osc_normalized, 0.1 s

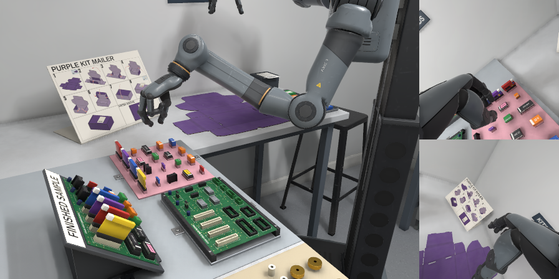R 508 -196 1239, 0 0 -100, 100 0 0, 96, tips 17 -13 122, 29 106 123, 6 107 125, -18 107 121. L 572 361 985, 5 6 -100, -69 -72 -8, 17, tips 16 -30 123, 25 -64 125, 6 -64 124, -13 -40 67. Base. Camera 159 1225 1342, 26 -88 -41, -96 -28 0

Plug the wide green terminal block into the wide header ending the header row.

[0.000, 0.000, 0.000, 0.000, 0.000, 0.000, -1.00, 0.000, 0.000, 0.000, 0.000, 0.000, 0.000, 0.000, 0.000, 0.000, 0.000, 0.000, 0.000, 0.003, 0.013, -0.038, -0.013, -0.003, 0.000, 0.63, 0.000, 0.000, 0.000, 0.000, 0.000, 0.000, 0.000, 0.000, 0.000, 0.000, 0.000, 0.000, 0.000, 0.000, 0.000]
